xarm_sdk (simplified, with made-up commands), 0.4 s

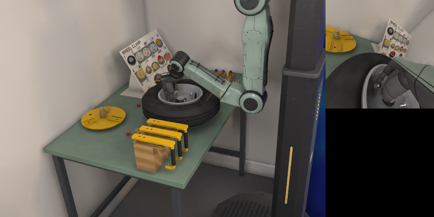R 481 -52 849, 0 0 -100, 73 -68 0, 4, tips 17 40 149, 23 73 151, 8 54 84, -14 51 74. Base. Camera -289 1327 1647, 45 -76 -47, -88 -47 -8
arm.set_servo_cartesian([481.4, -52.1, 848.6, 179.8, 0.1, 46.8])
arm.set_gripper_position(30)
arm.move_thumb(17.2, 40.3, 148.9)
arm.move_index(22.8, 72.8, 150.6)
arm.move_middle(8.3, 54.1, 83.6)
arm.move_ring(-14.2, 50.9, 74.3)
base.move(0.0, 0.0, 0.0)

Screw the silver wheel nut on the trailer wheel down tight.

arm.set_servo_cartesian([481.2, -51.8, 848.6, 179.9, 0.2, 46.8])
arm.set_gripper_position(79)
arm.move_thumb(20.6, 35.8, 148.8)
arm.move_index(19.8, 78.6, 150.7)
arm.move_middle(8.3, 54.0, 83.7)
arm.move_ring(-14.1, 50.9, 73.5)
